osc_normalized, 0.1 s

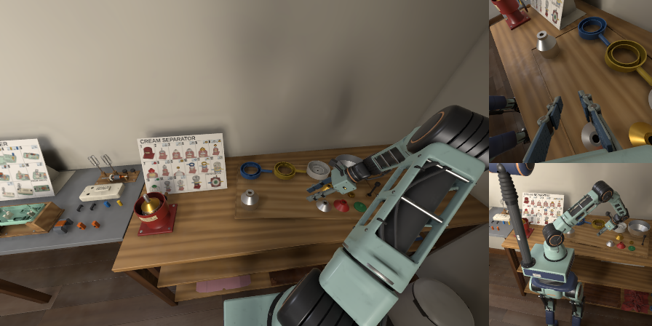R 472 -232 118, 22 55 -80, 93 -38 -1, 40. Base. Camera 3 126 760, 74 -8 -67, -11 -99 0

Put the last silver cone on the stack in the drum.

[-0.007, -0.142, -0.055, 0.000, 0.000, 0.000, 0.42, 0.000, 0.000, 0.000]
